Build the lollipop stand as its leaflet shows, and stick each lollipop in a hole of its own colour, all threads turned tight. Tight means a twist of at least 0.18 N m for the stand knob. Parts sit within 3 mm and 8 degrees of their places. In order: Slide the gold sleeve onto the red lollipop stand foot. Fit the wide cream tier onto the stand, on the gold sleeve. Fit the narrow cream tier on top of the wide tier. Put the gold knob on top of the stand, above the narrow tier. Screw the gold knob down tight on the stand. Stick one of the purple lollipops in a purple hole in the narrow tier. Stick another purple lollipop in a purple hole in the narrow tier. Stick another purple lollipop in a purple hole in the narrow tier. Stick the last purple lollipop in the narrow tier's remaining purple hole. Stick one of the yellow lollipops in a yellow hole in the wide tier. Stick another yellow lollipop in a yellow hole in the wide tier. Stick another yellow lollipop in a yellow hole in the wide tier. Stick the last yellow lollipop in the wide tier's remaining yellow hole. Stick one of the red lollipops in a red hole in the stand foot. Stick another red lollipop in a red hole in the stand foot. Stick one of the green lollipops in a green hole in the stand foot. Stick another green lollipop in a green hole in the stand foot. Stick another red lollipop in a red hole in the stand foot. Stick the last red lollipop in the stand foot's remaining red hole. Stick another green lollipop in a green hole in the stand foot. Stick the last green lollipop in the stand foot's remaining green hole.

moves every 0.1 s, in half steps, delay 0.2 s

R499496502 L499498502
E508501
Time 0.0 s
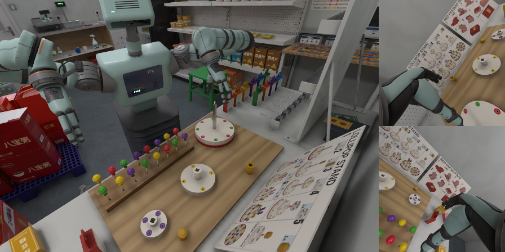C537 R426563345500600500551500414080t513490603i518589604m503590605e343530388 L524576402500600500449500586081t513510603i518411604m503410605e563548475

E528502
E557504
E588507
E615509
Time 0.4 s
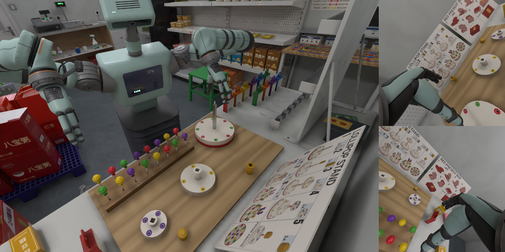C537 R426563345500600500551500414080t513490603i518589604m503590605e343530387 L524576402500600500449500586081t513510603i518411604m503410605e563548475

E637510
L500496503 E650511
E654512
E648511
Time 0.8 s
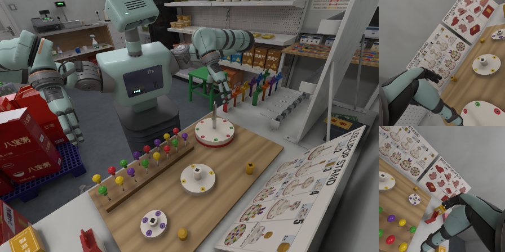C537 R426563345500600500551500414080t513490603i518589604m503590605e343530387 L524576402500600500449500586081t513510603i518411604m503410605e563548475

E633510
E610508
E580506
E547504
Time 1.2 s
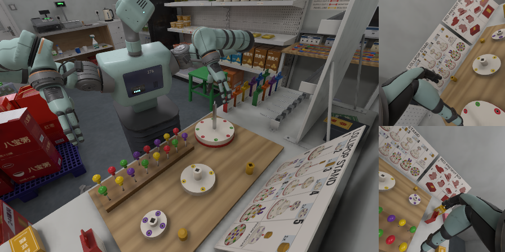C537 R426563345500600500551500414080t513490603i518589604m503590605e343530387 L524576402500600500449500586081t513510603i518411604m503410605e563548475

hold
hold
hold
hold
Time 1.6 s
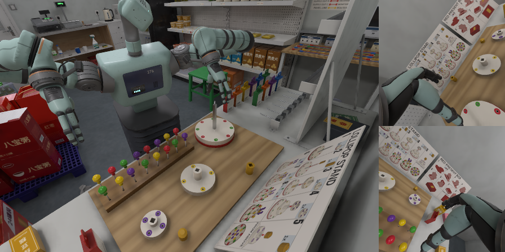C537 R426563345500600500551500414080t513490603i518589604m503590605e343530387 L524576402500600500449500586081t513510603i518411604m503410605e563548475

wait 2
B500501501
B502509511
B505522528
B508535544
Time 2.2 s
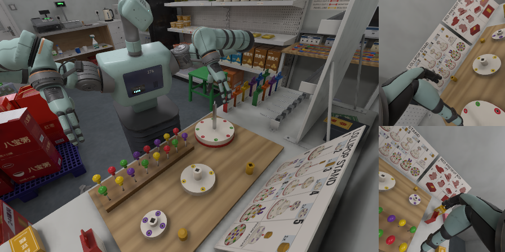C537 R428564345500600500552500415080t513490603i518589604m503590605e346530387 L525576404500600500448500585081t513510603i518411604m503410605e565548478

B509544553
B509546555
B508540549
B506528535
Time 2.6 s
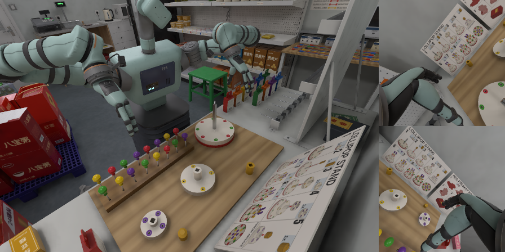C537 R475563356499600500566501425080t513490603i518589604m503590605e380529382 L560577430499600500434499575081t513510603i518411604m503410605e581549505

R478500495 B503512516
hold
hold
hold
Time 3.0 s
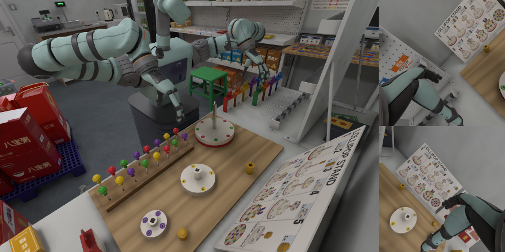C537 R483563359500600500569500428080t513490603i518589604m503590605e392530381 L565576437500600500431500572081t513510603i518411604m503410605e587548516

hold
hold
hold
hold
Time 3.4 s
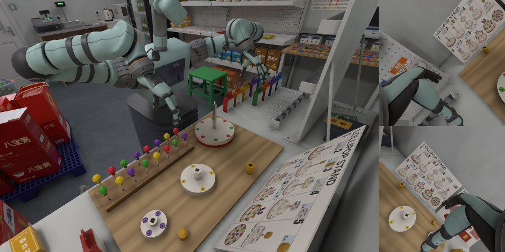C537 R484563359500600500569500428080t513490603i518589604m503590605e393530381 L566576437500600500431500572081t513510603i518411604m503410605e587548517

hold
hold
hold
R500486504e504496497 L500488504e496484505
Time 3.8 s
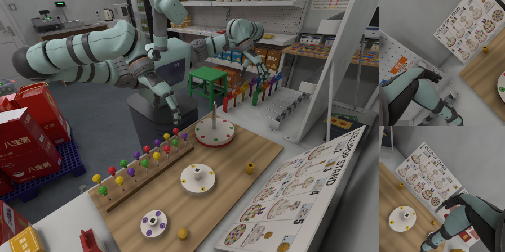C537 R483563359500600500569500428080t513490603i518589604m503590605e393530381 L565576436500600500431500572081t513510603i518411604m503410605e587548516

R497472505498500499500e502488496 L497472505e490460511
R495458506e501474498 L496458505498500499500e485444513
R495448506e504466497 L494448504e483438512
R496448505e505464498 L496446505e485442508
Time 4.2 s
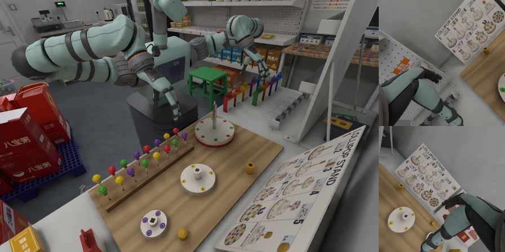C537 R483556359500600499569499428080t513490603i518589604m503590605e393527381 L565569437500600500431500572081t513510603i518411604m503410605e585540519

R499456502e504464500 L499454502e488452507
R502464501e504466500 L502466501e491462505
R502464501e503466499 L502466501e491462505
R500460500e503464499 L502460501e489454504
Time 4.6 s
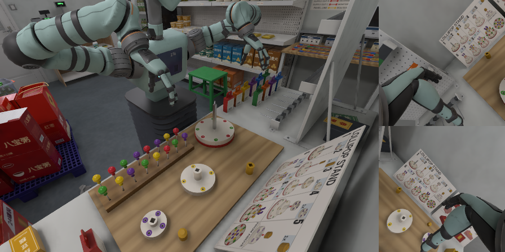C537 R483547359500600500569500428080t513490603i518589604m503590605e393519381 L565560437500600500431500572081t513510603i518411604m503410605e581528521

R499458502e504462500 L499456502e488452506
R499458502e504464500 L496460503e489456504
R499462502e504468500 L499464502e492460503
R500466500e505472498 L502466501e493462501
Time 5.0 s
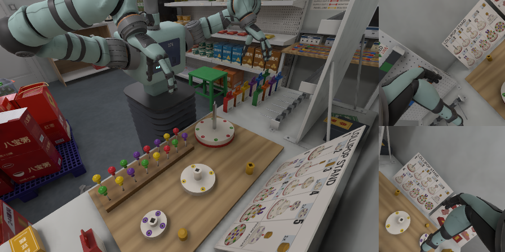C537 R483539359500600500569500428080t513490603i518589604m503590605e393511381 L565552437500600500431500572081t513510603i518411604m503410605e579518522

R503470499e504474495 L502470501e493464501
R502480501500500500500e504480495 L500480500e496468500
R499494502e504494495 L500492500500500500500
hold
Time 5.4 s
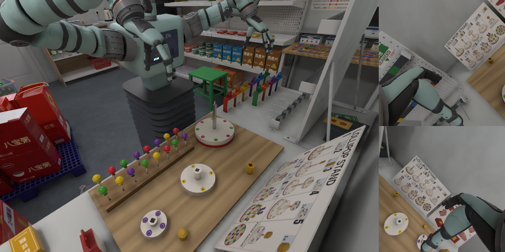C537 R483533359500600500569500428080t513490603i518589604m503590605e394505381 L565546436500600500431500572081t513510603i518411604m503410605e577509523

R500498500500500500500
hold
hold
E497500
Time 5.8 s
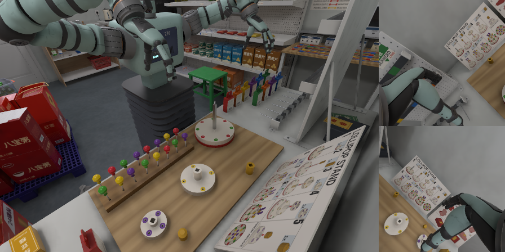C537 R483534358500600500569500428080t513490603i518589604m503590605e394505380 L565547436500600500431500572081t513510603i518411604m503410605e577509523

E482500
L498496504 E457501
E426502
E396502
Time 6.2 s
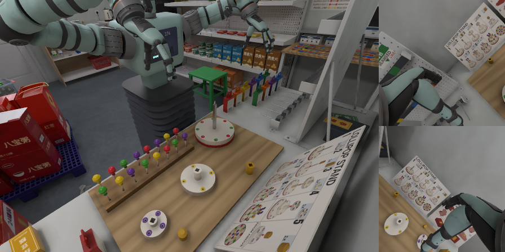C537 R483534359500600500569500428080t513490603i518589604m503590605e394505380 L565546436500600500431500572081t513510603i518411604m503410605e577509523

E372503
E354503
E345503
E344503
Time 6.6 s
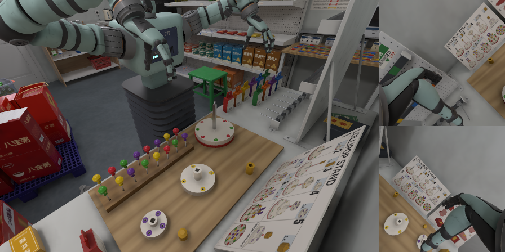C537 R483534359500600500569500428080t513490603i518589604m503590605e394505380 L565547436500600500431500572081t513510603i518411604m503410605e577509523

E353503
E370503
E394503
E424502
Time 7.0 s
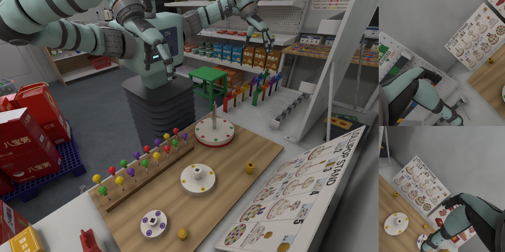C537 R483534359500600500569500428080t513490603i518589604m503590605e394505380 L565546436500600500431500572081t513510603i518411604m503410605e577509523

hold
hold
hold
hold
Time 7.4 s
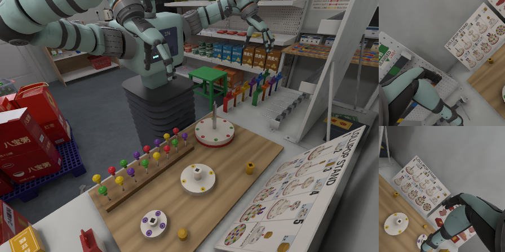C537 R483534359500600500569500428080t513490603i518589604m503590605e394505380 L565546436500600500431500572081t513510603i518411604m503410605e577509523

hold
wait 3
R501496503501502498500
R507498504503504495500
R513500505505506491500
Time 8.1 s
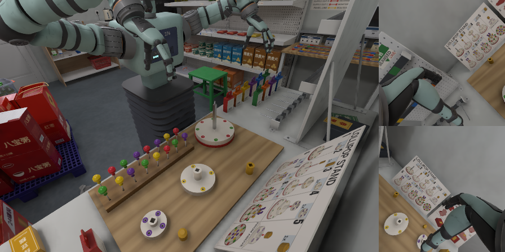C537 R484534359501600501568500427080t513490603i518589604m503590605e394505380 L565546436500600500431500572081t513510603i518411604m503410605e577509523

R520500504507508488500
R527502506510510482500
R533504507513514477500
R538504510517518473500
